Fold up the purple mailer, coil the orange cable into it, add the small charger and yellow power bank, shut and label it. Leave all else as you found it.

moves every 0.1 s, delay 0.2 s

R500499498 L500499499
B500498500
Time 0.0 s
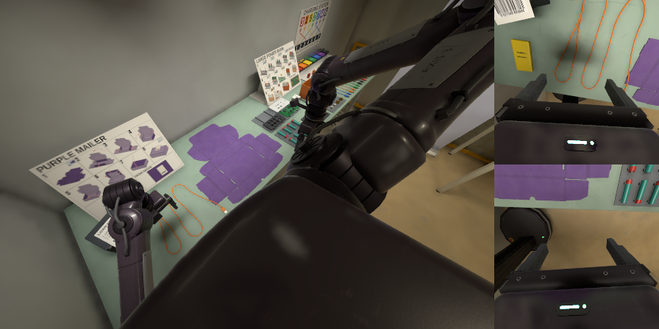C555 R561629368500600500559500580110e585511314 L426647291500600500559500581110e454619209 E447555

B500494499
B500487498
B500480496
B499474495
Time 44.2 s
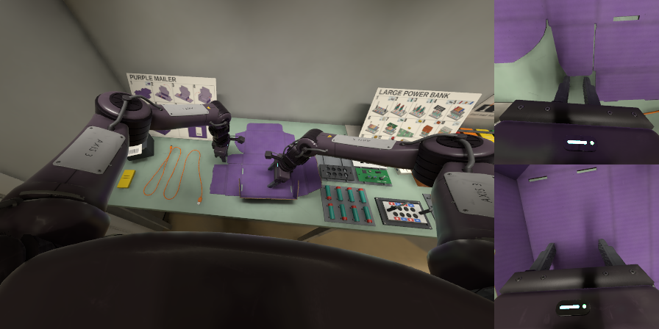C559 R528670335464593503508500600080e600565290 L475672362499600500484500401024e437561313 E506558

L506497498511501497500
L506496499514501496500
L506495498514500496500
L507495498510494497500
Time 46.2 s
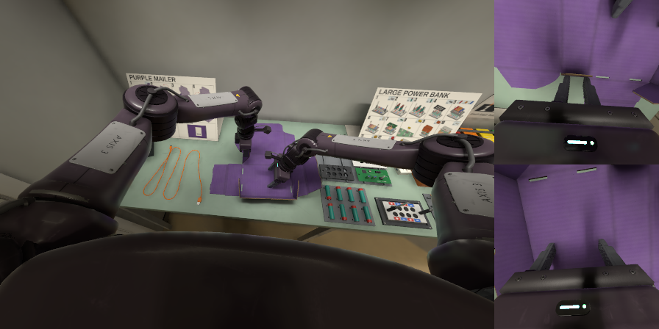C559 R528670335464593503508500600080e600565290 L502659361499600499497499400024e455558314 E506558

L508520499
L504514499
L501508499
hold
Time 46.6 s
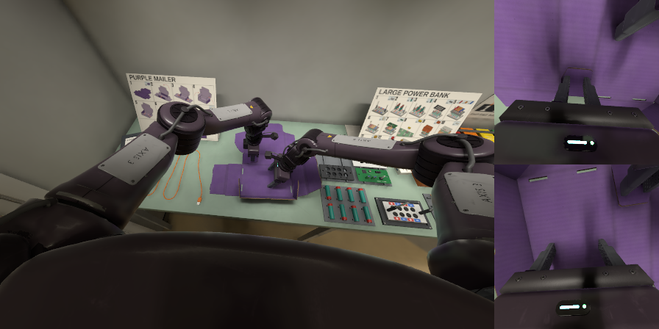C559 R528670335464593503508500600080e600565290 L509668360499600499497499400024e466565310 E506558

L498503499
L490487498
L478469496e459473515
L463467494
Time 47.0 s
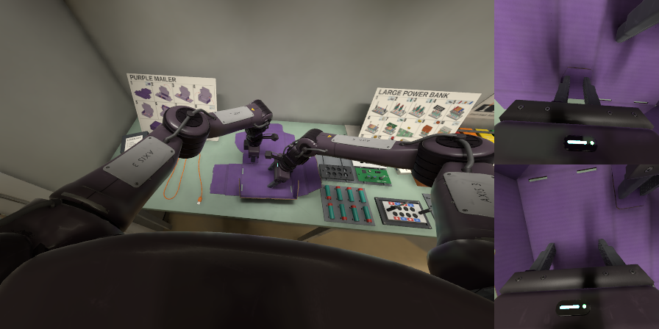C559 R528670335464593503508500600080e600565291 L509669361500600500497500400024e467566310 E506558

L453480488500500500510
L449493483
L451501479
L453505476499500500500
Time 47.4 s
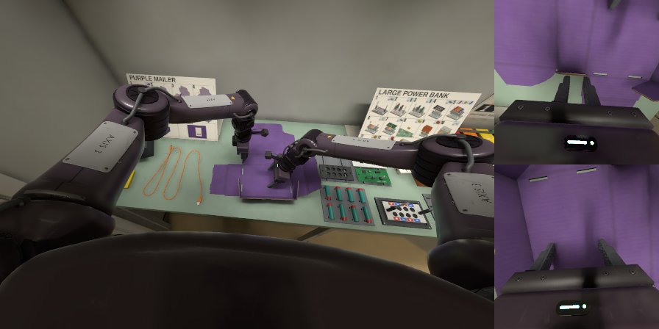C559 R528670335464593503508500600080e600565290 L495659358499600500497500400024e445557315 E506558

L455508472e455497488
L457510469e459497486
L460511469
L465517472
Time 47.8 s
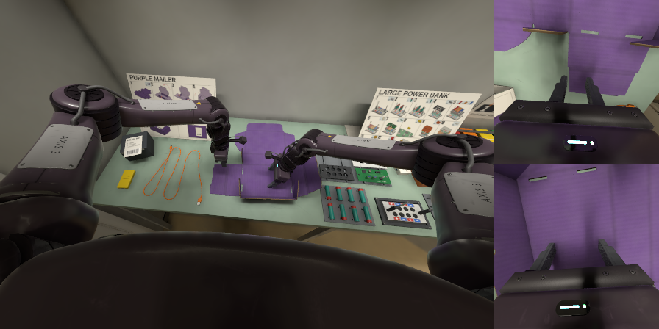C559 R528670335464593503508500600080e600565290 L474660347500600500497500400034e422554310 E506558

L472523476
L485516486
L496505495
hold
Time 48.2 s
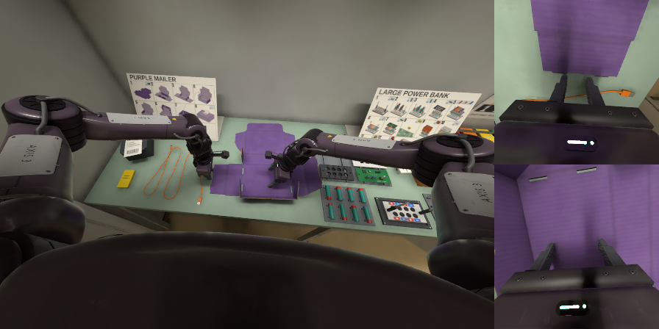C559 R528670335464593503508500600080e600565290 L459667335500600500497500400034e407556303 E506558

hold
L502504501
L502508501
L502507500
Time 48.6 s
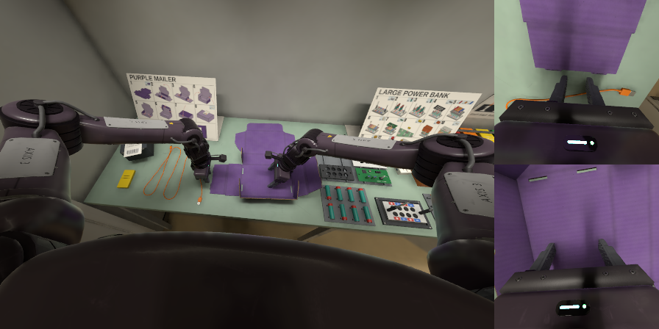C559 R528670335464593503508500600080e600565290 L457669334500600500497500400034e406557303 E506558

L502504500500501500500
L502502500500503500500
L504501500500506500500
L508501500500506500500
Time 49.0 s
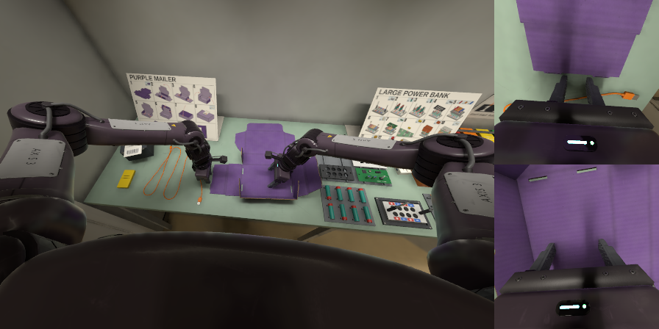C559 R528670335464593503508500600080e600565290 L458672334500600500496500400033e408558303 E506558

L511501500500505500500
L509501500
hold
L507499499503501498500
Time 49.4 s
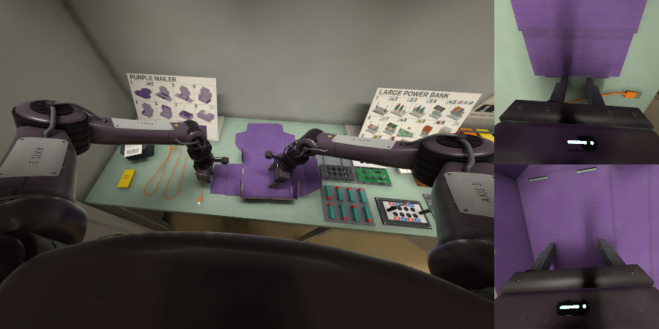C559 R528670335465593503508500600080e600565290 L459672335499600500489500401033e409558304 E506558

L507497499507501498500
L508494499510501497500
L508493499511500497500
L507493499508496498500
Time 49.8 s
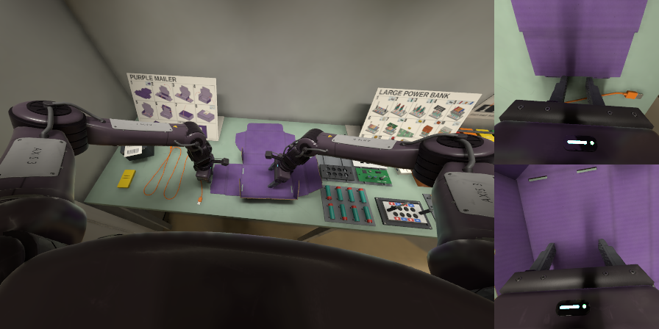C559 R529670335465594503508500600080e601565290 L460671335499600505489505401034e408558303 E506558

L506493498504492498500e498496499
L505491498501491498500e500496500
L505487498500492499500
L507480498497495499500
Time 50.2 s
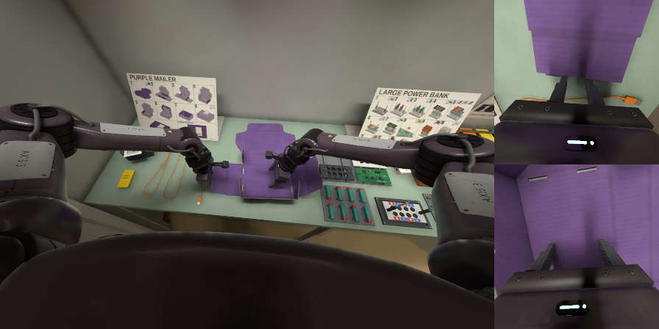C559 R529670335465594503508500600080e600565290 L460669334499599517495517402033e404557301 E506558

L510474499494498499500
L515469499493500499500
L520468499493501499500
L526470499494502500500
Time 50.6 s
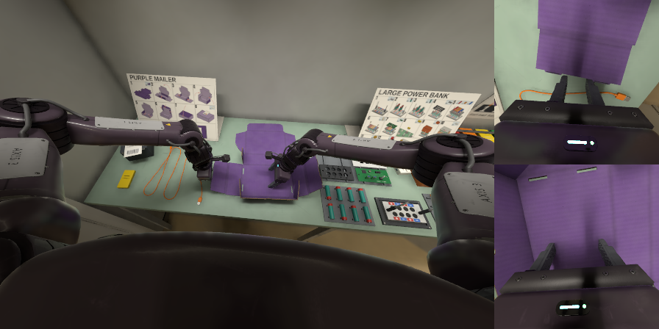C559 R529670335465594503508500600080e600565290 L462661334499599513503513401033e404554301 E506558

L530474499495502500500
L535478499495503500500e527490515
L538483499496504500500e531492515
L541488499e533496514
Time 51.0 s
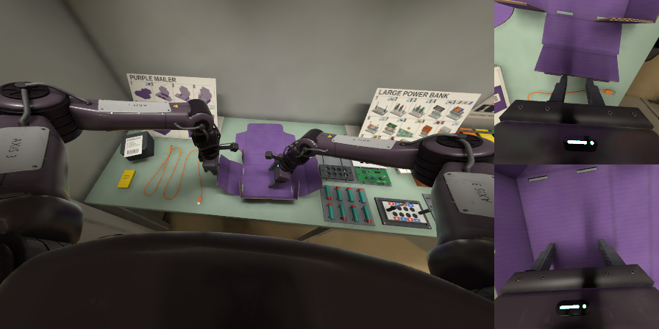C559 R529670335465594503508500600080e600565290 L471648334499600504500504400034e410549306 E506558

L542493498499501499500e533498513
L542497498e536494512
L538499501500500500540e539493509
L529488512500500500540e532485506
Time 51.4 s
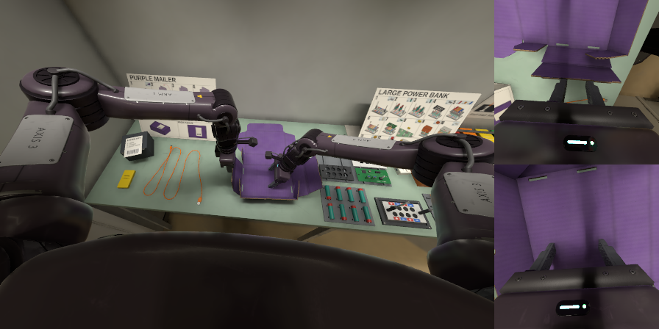C559 R528670335465594503508500600080e600565290 L488643333500600500496500400034e423547312 E506558

L516477524500500500540e521478502
L502486539500500499540e516486501
L491507547500500500540
L488523543500500500540
